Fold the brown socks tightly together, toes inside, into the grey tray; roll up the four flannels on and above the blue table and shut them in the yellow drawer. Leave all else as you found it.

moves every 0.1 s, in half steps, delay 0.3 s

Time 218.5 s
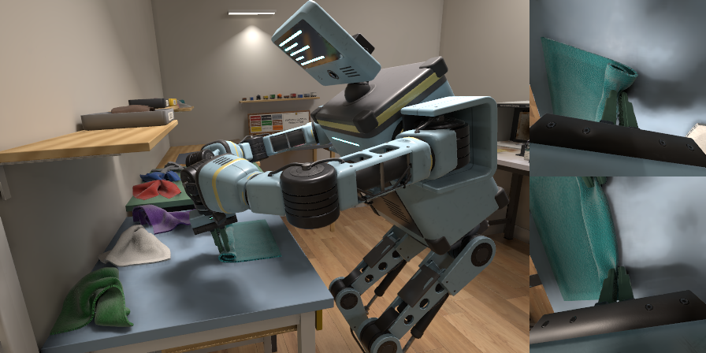C515 R461601469525595483404521480005e485552546 L468600436518597514404520480006e517544378

R504504501500500500490 L502502498500500500490
R502504500 L502504498
R500502500
hold
R500504498
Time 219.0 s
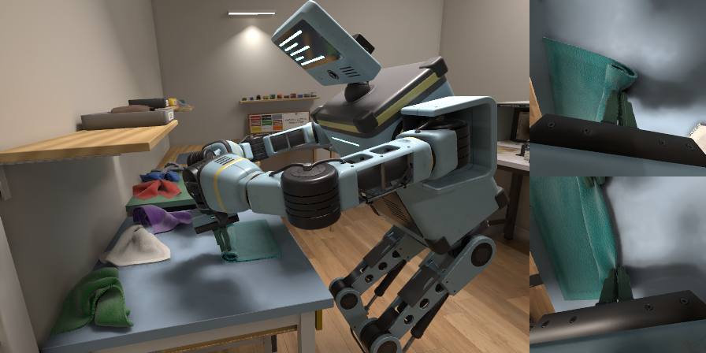C515 R462601469524595482404521480004e485552547 L469600436517597515404520480005e517544377

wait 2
R498502500 L498502500
R492500498500500502500 L494500499
R484496497499500506500 L487498495497498504500
R475492495498500508500 L477496493498498508500
R469490493496500509500 L469494493498500510500
R465490493496500511500 L465492493498500510500
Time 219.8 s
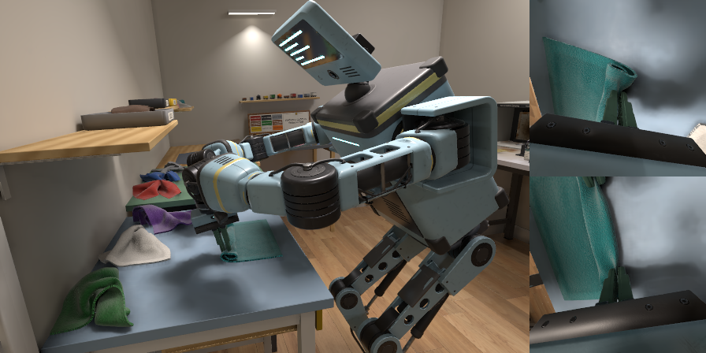C515 R462601469524595482404521480004e485552547 L468600436518597514404520480005e517544377

R462492494498500512500 L463492492498500510500
R463494492498500510500 L463494492498500510500
R465494493498500512500 L465496493498500512500
R473492494497500516500 L473492494497500516500
R482488496496500522500 L482488496496500522500
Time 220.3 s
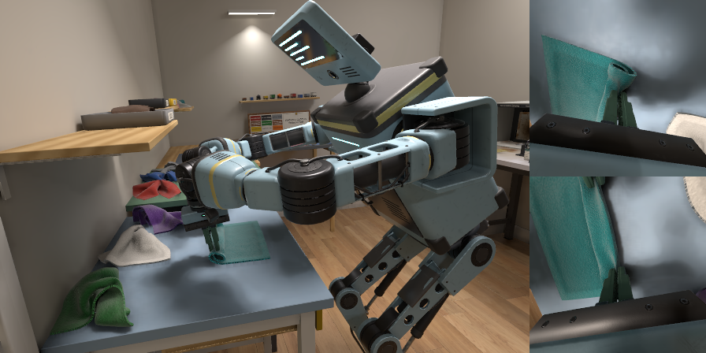C515 R453598467516597480403511480004e484549545 L460598434510599513403512479005e516542380

R496486499497500526500 L496486499493500523500
R508484502495500525500 L508484500493500525500e513484468
R516486503495500523500 L514484503495500525500e518484463
R517488506495500523500 L518486504497500526500
R518490504495500525500 L520490504497500526500
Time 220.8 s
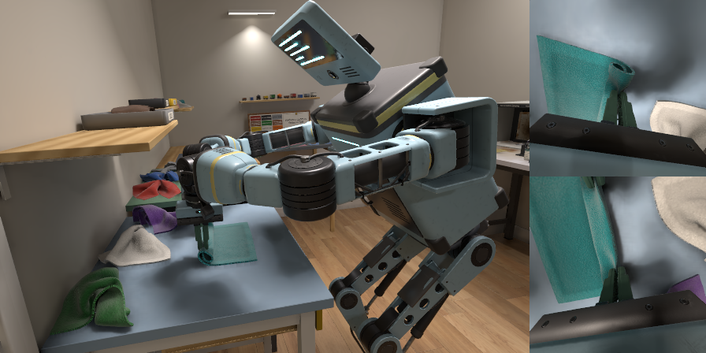C515 R447596466500597477402495480004e484548547 L454596433494599509402496479005e516541378

R520492504495500525500 L520492504495500525500
R522494504495500525500 L522494504493500525500
R523494505495500525500 L523494505493500523500
R523496505495500525500 L523496505495500523500
R523498505495500525500 L523498505495500525500
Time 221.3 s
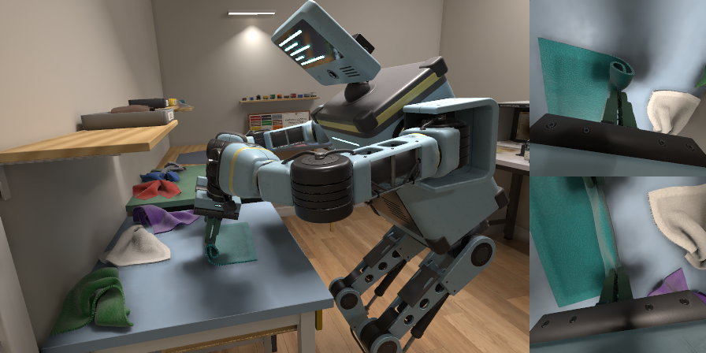C515 R452592467477593472406471480004e486548557 L459592434470595504406471480004e521538369

R523504505495500523500 L523504505495500525500
R523508505495500523500 L523508505495500525500
R522510504497500526500 L523512505495500525500e505510495
R522512504497500526500 L522512504495500523500
R520518504495500523500 L520516504496500522500
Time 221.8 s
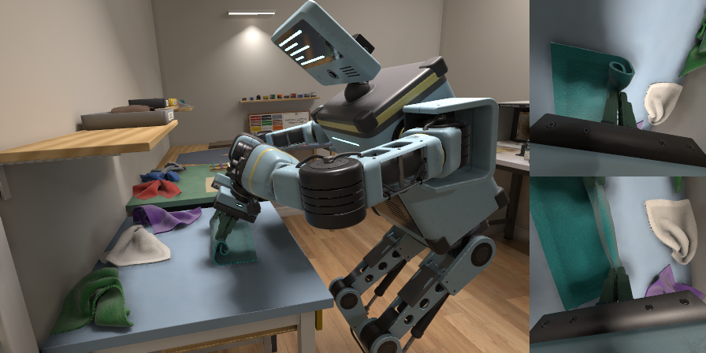C515 R459592468456584467416449483004e489550563 L465592435449586500416450482004e524539364

R518522504496500520500 L518522504496500520500
R512520502497500516500 L512520502495500515500
R508516502498500512500 L508516502496500511500
hold
hold
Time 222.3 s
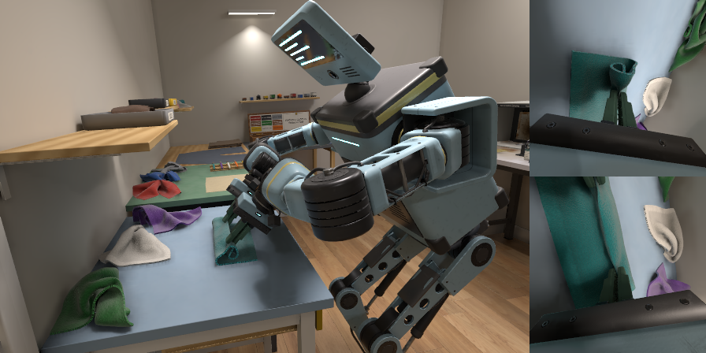C515 R465596469438570464430431485004e492558567 L471597436431572496429431485004e526545364

hold
hold
R494500499 L494502499502500500500
R488500498500500500510 L490502498502500502510
R490500498500500500504 L492500498500500502503
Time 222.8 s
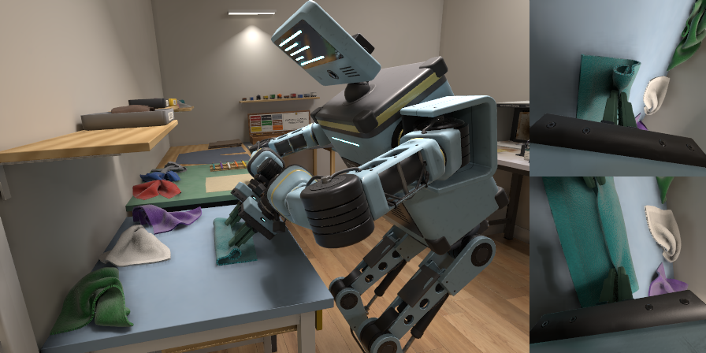C515 R465598470436568463432428486004e493559567 L472598436428570495431429486004e526546364

L496498499
R500498500 L498496500500500500496
R502496500500500500506 L502496500502500500506
R510496502 L510498502
R518496504e498494502 L518498504500500500500
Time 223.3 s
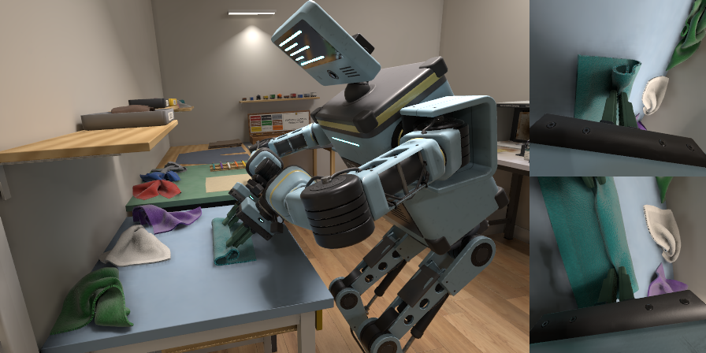C515 R464598469436568464432428486006e493559567 L471598436428569495432428486006e526547364

R523496505 L523496505500500498500
R523494505501500496505 L525492505501500496505
R520488504502500488500 L518486504502500488500
R510478502504500480503 L510478502504500482503e496470497
R506472501504500478500 L506474501504500480500
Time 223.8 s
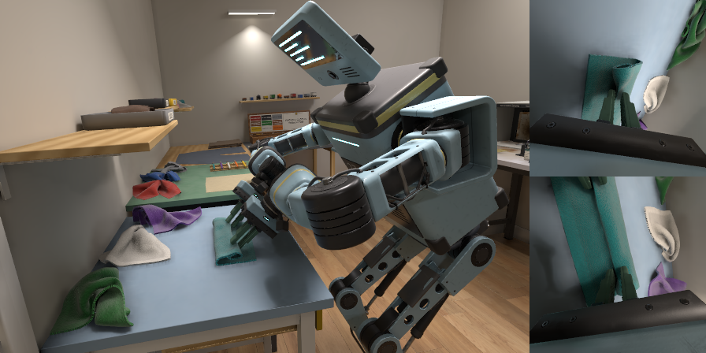C515 R468597470436568463432428486017e492558567 L475597437428570496431429485017e526547364

R506472501504500480504 L505472503504500478504
R504478501505500477500 L504478501505500477500
R500482500506500473503 L500480500506500473503
R492486498506500471500 L492486498507500469500
R486488497507500469500 L486486497507500469500
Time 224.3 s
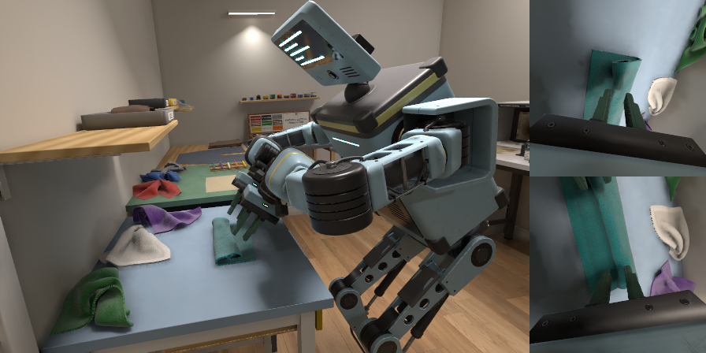C515 R470591471449579466420442483024e490553567 L477590438441581499420442483024e525541363

R480488496506500471500 L482490496506500471500
R478490496506500471505 L478492496506502473505
R478494496506500473500 L477494495505500475500
R478496496506500473500 L477496495506500473500
R477498495506500473500 L477498495506500473500
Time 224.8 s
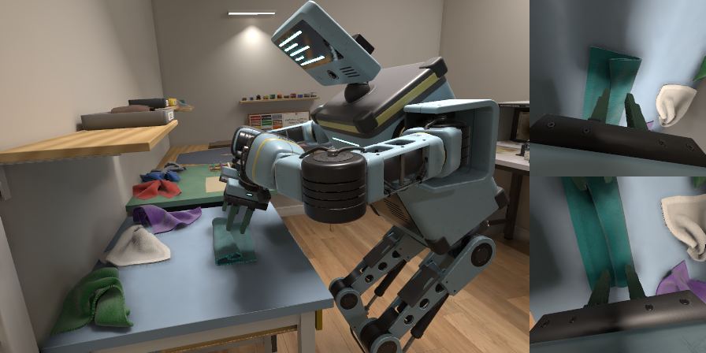C515 R466587470476593472407470480032e487547562 L474587437469595504407470480032e524536364

R477500495505500475500 L478500496505500475500
R477502495505500477500 L477502495507500477500
R477504495504500478500 L477504495505500477500
R477506495504500478500 L477506495504500478500
R477508495504500478500 L477508495504500480500
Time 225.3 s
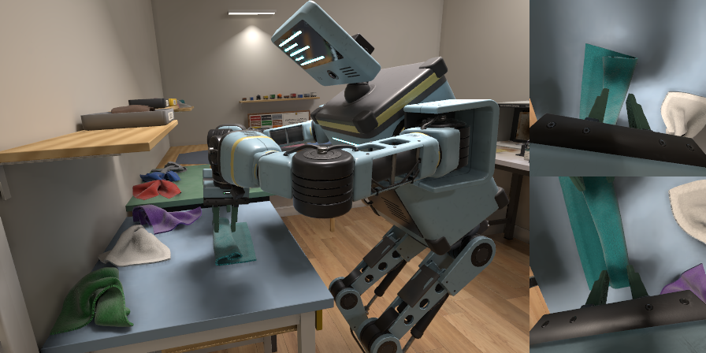C515 R461586469498597477402493479032e485545556 L468586436491599509402493479032e521536369

R478510496504500478500 L477512493504500478500
R478510496504500480500 L478512496504500480500e482500537
R482510496503500484500 L482510496503500484500
R488508498502500490500 L486506497502500490500
hold
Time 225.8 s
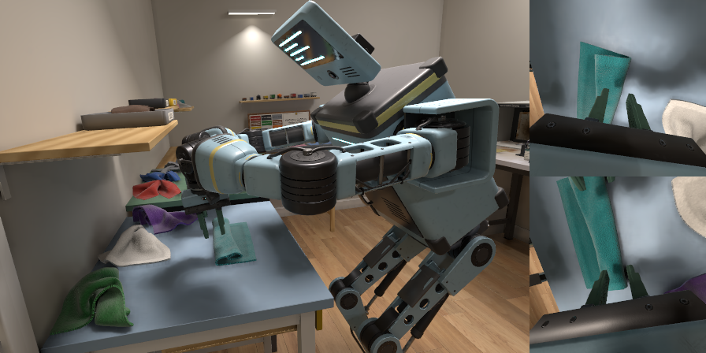C515 R454588467520596481403516479032e483545543 L461589434513598514403516480032e515538380

R498500500
hold
hold
R504500501500502502500 L504500499500500502500
R509502504499502506500 L512500500499500506500
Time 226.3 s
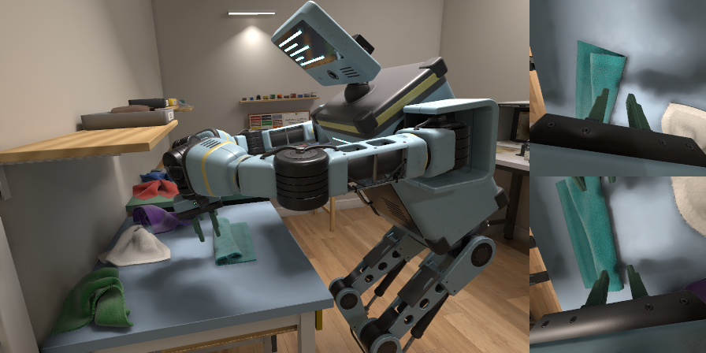C515 R452589467524595482404520479032e483545540 L459589434518597515404521480032e514538383

R515502505500500512500 L520502504498500512500
R522502504499500516500 L523502507497500516500
R524502503497500516500 L523502505497500516500
R523504505497500516500 L523502505494500517500
R522504504496500518500 L523504505494500519500
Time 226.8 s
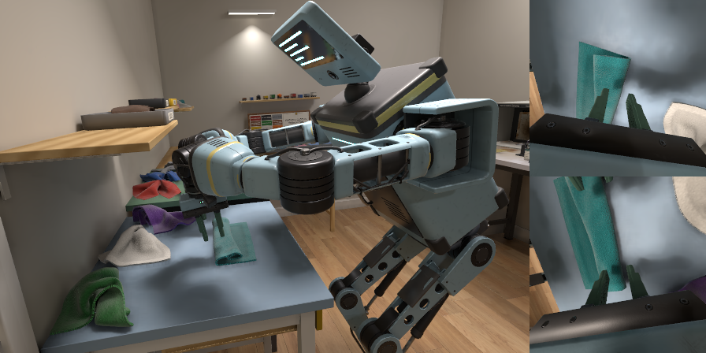C515 R455589468518597481403514480032e483546544 L462590434512598514403514480032e516538379

R522504504496500522500 L523504505496500520500
R520506504495500523500e507498534 L523504505496500522500
R518506504495500523500 L522506504495500523500
R514506503496500522500 L516508503495500523500
R512510502496500522500 L510510502496500522500e509494486
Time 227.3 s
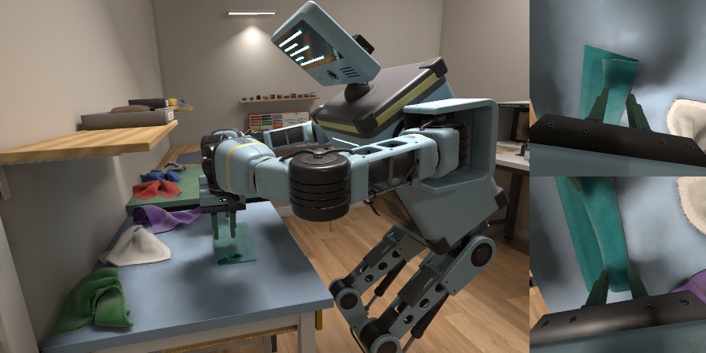C515 R461591469498597477402493480032e485547555 L469591436491599509402493479032e521538369

R508516502496500518500 L508514502496500518500e506496491
R506520501498500512500 L506518501498500512500e506508493
R504524501499500506500 L506526499
R504526501 L504528499
R502524500 L502524500
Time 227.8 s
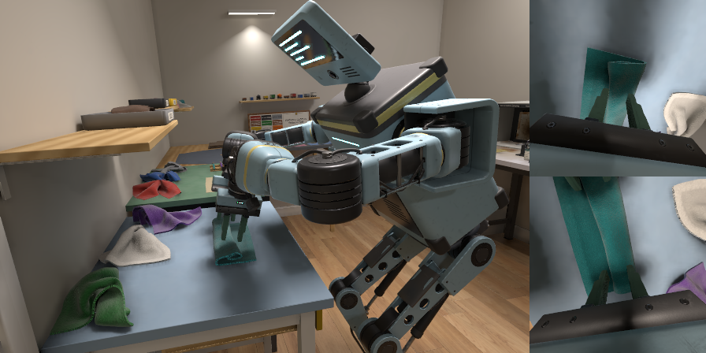C515 R464594470482595474405476481032e487548560 L472593437474596505405476480032e523537366

R502516500 L500516502
R500508500 L500508500
hold
hold
hold
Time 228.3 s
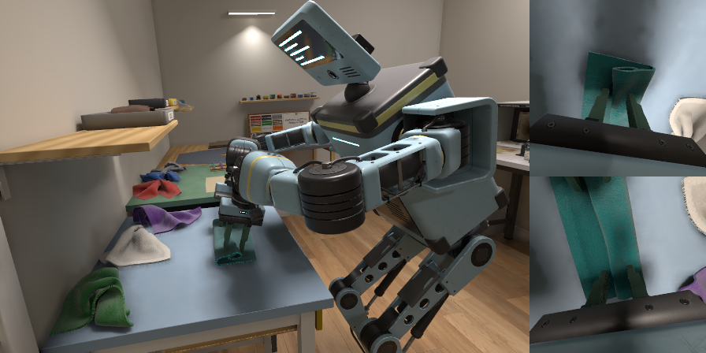C515 R465599470480594473405475481032e488551561 L473599437473596505405475480032e524541365

R500500500500500500496 L500500500498500500497
hold
R502500500
hold
R502502502500500500492 L502500500500500500494
L504502501
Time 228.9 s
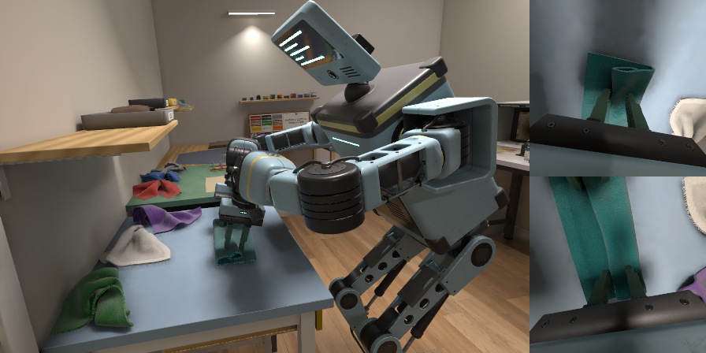C515 R465599470480594473405475481028e488551561 L473599436473596504405475480029e524541366

R502500500500500500494 L504502501500500500490
R504500499 L504502501500500500490
R504502501500500500494 L504502501500500500496
R504502501 L504502501
R504502501500500500497 L504502501500500500495
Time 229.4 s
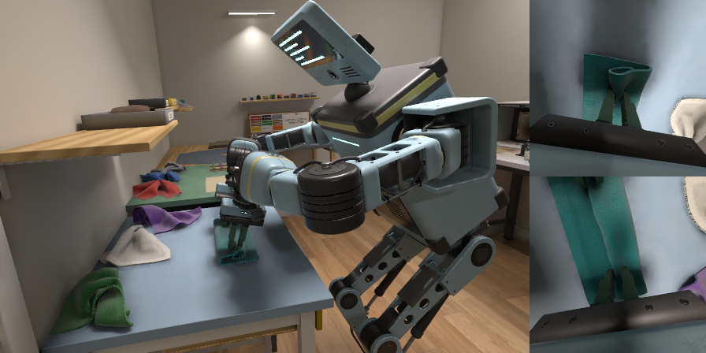C515 R466599470480594473405474481014e488552561 L474599437473596504405474480014e524541366

R504502501 L504502501
hold
hold
hold
R502502500500500500490 L502504500500500500490
